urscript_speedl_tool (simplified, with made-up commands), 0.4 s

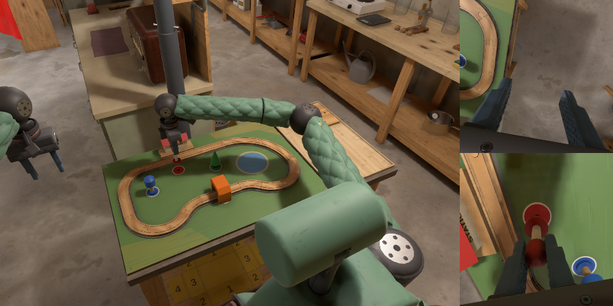R -235 837 925, 0 100 0, 41 0 -91, 20. L -502 601 587, 0 100 0, -91 0 -42, 54. Base. Camera 965, -1 68 73, 100 2 0

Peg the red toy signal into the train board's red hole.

right: speedl(in_tool([-0.001, -0.001, 0.059, 0.00, 0.00, 0.00]), a=5)
right: rq_move(235)
left: speedl(in_tool([0.000, -0.002, -0.001, 0.00, 0.00, 0.00]), a=5)
left: rq_move(129)
set_base([0.000, 0.000, 0.000])
